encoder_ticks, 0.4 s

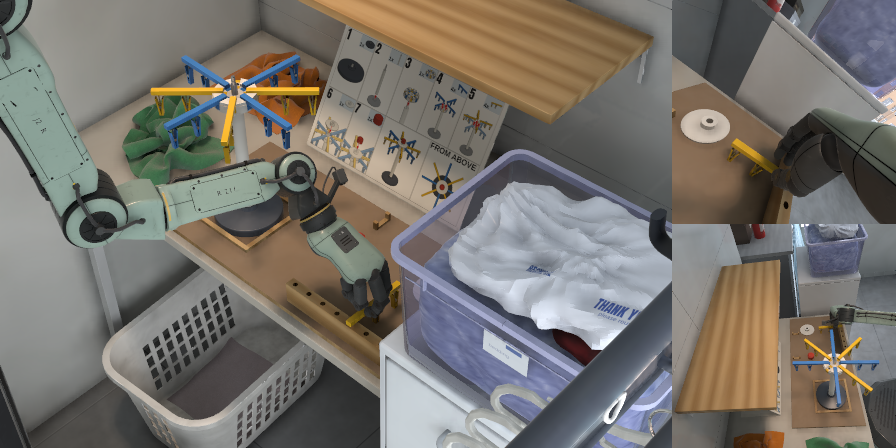R joints -2 4 81 -42 -73 79, 552 -115 88, 4 -10 -99, 37 -92 11, 15, tips 19 39 149, 30 73 151, 8 73 150, -13 48 80. Torso joints 840. Camera 22 -1264 1437, 28 68 -68, 91 -41 -3
2025,2091,2969,1565,1219,2948,15,19,39,149,30,73,151,8,73,150,-13,48,80,840

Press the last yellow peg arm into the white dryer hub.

2025,2098,2928,1557,1245,2973,5,19,40,149,31,67,151,8,67,150,-14,48,79,840
